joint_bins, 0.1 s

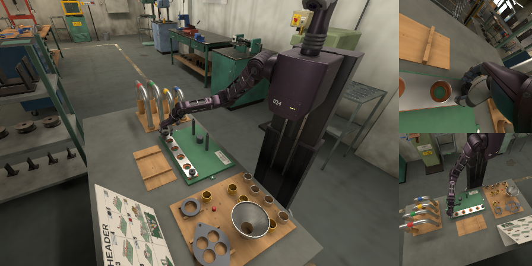R joints -14 37 27 80 26 -50 22, 338 -554 45, 0 0 -100, 72 -70 0, 36, tips 13 15 105, 20 63 105, 6 65 106, -9 34 55, -18 32 50. Torso joints 761. Base. Camera 785 266 741, -53 -60 -60, -76 65 1

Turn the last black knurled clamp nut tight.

132 129 124 125 128 128 126 109 128 128 128 128 128 128 128 128 128 128 128 128 128 128 128 128 128 128 128
